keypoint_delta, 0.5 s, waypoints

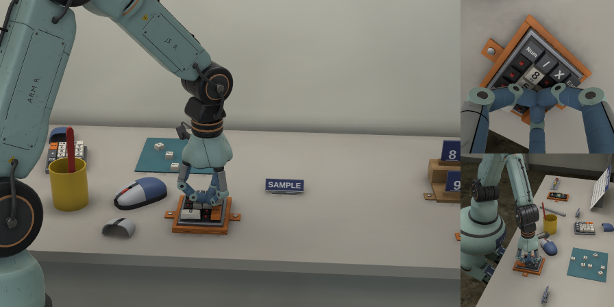R -43 756 1298, 0 100 0, 99 0 10, 0, tips 0 -7 133, 7 3 134, -7 4 134. Base. Camera 1592, 0 45 89, 100 0 0

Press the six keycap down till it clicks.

R500514501496500499505500500t500513489i482490483m518490483 B500500500
